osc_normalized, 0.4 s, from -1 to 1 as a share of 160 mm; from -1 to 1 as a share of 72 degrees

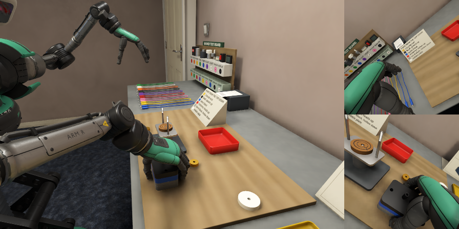R 530 -125 828, -1 19 -98, 99 12 2, 62, tips 15 6 125, 21 85 125, 4 82 125, -12 83 122, -28 82 109. L 489 325 1067, 0 0 -100, -100 0 0, 96, tips 15 12 123, 21 -106 124, 4 -106 125, -12 -107 122, -28 -104 102. Camera 472 -537 1165, 19 90 -39, 98 -22 -3

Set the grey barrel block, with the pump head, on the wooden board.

[-0.004, -0.003, 0.169, 0.000, 0.000, 0.000, -0.64, 0.000, -0.004, -0.003, 0.000, 0.018, 0.000, 0.000, 0.026, -0.001, 0.000, 0.017, 0.001, 0.000, 0.030, -0.006, 0.000, 0.000, 0.000, 0.000, 0.000, 0.000, -1.00, 0.000, 0.000, 0.000, 0.000, 0.000, 0.000, 0.000, 0.000, 0.000, 0.000, 0.000, 0.000, 0.000, 0.000, 0.000]
